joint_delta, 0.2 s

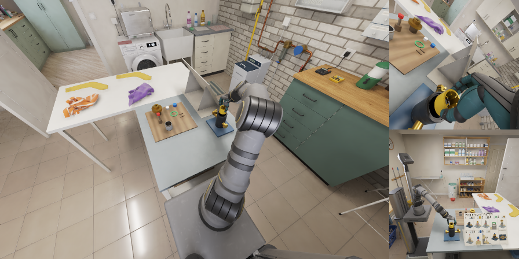R joints 55 27 14 91 27 36 -57, 483 -299 169, 0 0 -100, 100 -9 0, 39, tips 12 13 105, 18 65 105, 3 66 105. Torso joints 577. Base. Head -26 50. Camera 9 124 695, 58 -28 -77, -44 -90 0

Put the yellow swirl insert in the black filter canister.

R501500501503501496497486t501514498i499491499m500495499 B500500500 E500500
